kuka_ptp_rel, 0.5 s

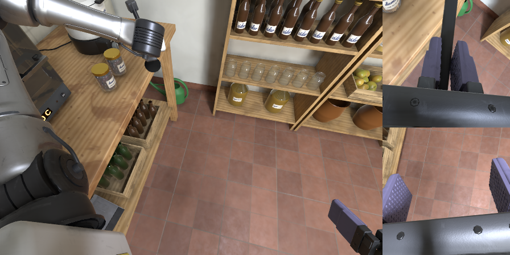R joints 57 32 -37 128 -111 81 13, 467 -65 242, 40 70 -59, 88 -48 3, 94. L joints 7 113 -21 125 -128 84 115, 373 606 196, 21 76 -62, 96 -27 0, 15. Torso joints 427. Base. Head 57 58. Camera 198 58 562, 29 45 -85, 84 -54 0

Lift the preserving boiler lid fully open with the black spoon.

R: PTP_REL {A1 -0.07, A2 0.15, A3 0.07, A4 0.15, A5 0.11, A6 0.04, A7 0.03}
L: PTP_REL {A1 0.04, A2 -0.01, A3 -0.12, A4 0.22, A5 -0.01, A6 0.07, A7 0.17}
L: GRIP(0.0)
SET_base({forward 49.1, left 47.9, turn_left -2.95})
